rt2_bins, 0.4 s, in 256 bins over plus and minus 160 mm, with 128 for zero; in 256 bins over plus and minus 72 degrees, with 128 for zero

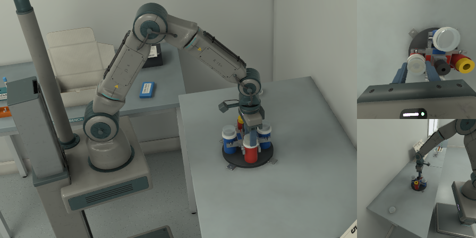R 520 -151 961, 0 0 -100, 11 99 0, 44. Base. Camera 30 -1281 1976, 17 78 -60, 95 -30 -11

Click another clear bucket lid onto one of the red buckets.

0 128 128 128 128 128 128 177 128 128 128
